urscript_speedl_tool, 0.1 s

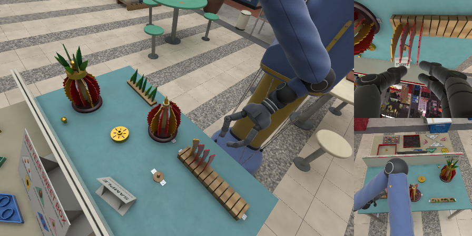R 277 546 386, -64 70 -33, 57 14 -81, 24, tips 0 -24 177, 15 22 178, -15 23 178. Base. Camera 813, 10 76 65, 99 -13 0

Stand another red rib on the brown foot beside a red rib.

speedl(in_tool([0.127, 0.034, 0.161, 0.00, 0.00, 0.00]), a=5)
rq_move(215)
set_thumb([0.000, 0.000, 0.000])
set_index([0.000, 0.000, 0.000])
set_middle([0.000, 0.000, 0.000])
set_base([0.000, 0.000, 0.00])
